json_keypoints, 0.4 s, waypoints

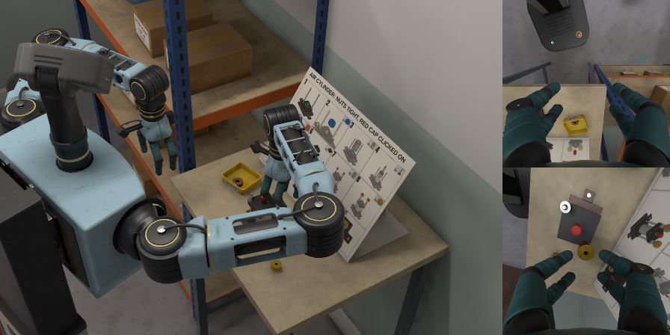R 468 -160 136, 1 -8 -100, 99 11 0, 35, tips 18 -26 131, 19 25 131, -19 25 131, -19 -25 131. L 329 134 159, 0 0 -100, 26 96 0, 72, tips 19 44 131, 19 -44 131, -19 -44 131, -19 44 131. Base. Camera -340 -859 1255, 51 51 -69, 71 -70 1
{"right": {"points": [467.7, -150.2, 255.8, 440.9, -162.7, 136.2, 496.1, -156.8, 136.1], "thumb": [18.2, -26.2, 131.1], "index": [18.6, 25.5, 131.0], "middle": [-18.6, 24.6, 130.8], "ring": [-18.6, -24.6, 130.5]}, "left": {"points": [329.1, 134.4, 278.8, 340.9, 178.8, 158.9, 316.8, 90.1, 158.8], "thumb": [18.6, 43.9, 130.6], "index": [18.6, -44.2, 131.2], "middle": [-18.6, -44.1, 131.0], "ring": [-18.6, 44.1, 131.4]}, "base": [0.0, 0.0, 0.000]}

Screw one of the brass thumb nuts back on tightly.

{"right": {"points": [474.0, -144.8, 254.7, 470.3, -174.3, 135.2, 495.0, -124.6, 135.1], "thumb": [18.2, -25.9, 131.0], "index": [18.6, 26.0, 131.0], "middle": [-18.6, 25.2, 130.9], "ring": [-18.6, -24.5, 130.5]}, "left": {"points": [329.2, 134.5, 279.0, 341.0, 178.9, 159.0, 316.9, 90.4, 158.9], "thumb": [18.6, 43.8, 130.6], "index": [18.6, -44.6, 131.2], "middle": [-18.6, -43.9, 131.1], "ring": [-18.6, 45.2, 131.3]}, "base": [0.0, 0.1, 0.000]}
